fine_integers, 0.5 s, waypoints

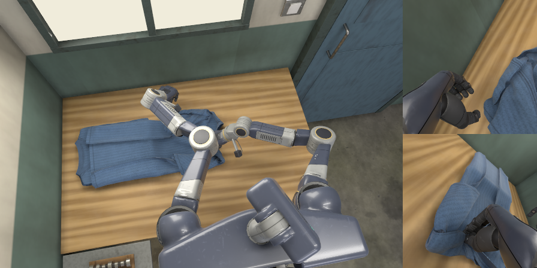R 443 26 31, 0 3 -100, 9 100 3, 0, tips 13 41 125, 22 52 126, 5 51 126, -12 47 121, -28 49 109. L 682 176 93, 0 0 -100, -82 57 0, 36, tips 15 -22 125, 21 -72 125, 4 -72 125, -12 -73 121, -28 -75 109. Base. Camera 0 174 1314, 38 -8 -92, -17 -98 2
44309,2589,3053,-1344,-31366,-546,0,1331,4124,12456,2150,5228,12622,507,5088,12553,-1219,4723,12145,-2793,4881,10907,68237,17557,9263,14498,-27868,-37,3565,1519,-2160,12456,2113,-7242,12513,403,-7209,12489,-1224,-7286,12115,-2779,-7496,10916,0,0,0

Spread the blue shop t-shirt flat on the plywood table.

43903,-49,5022,-1350,-31318,-3051,0,2008,8003,10266,1864,2803,11419,529,3986,11920,-1218,4727,12143,-2788,4956,10906,68231,17556,9271,14500,-27870,-36,3590,1530,-2131,12461,2111,-7252,12555,400,-7204,12492,-1227,-7280,12118,-2773,-7482,10916,-3,-26,-1
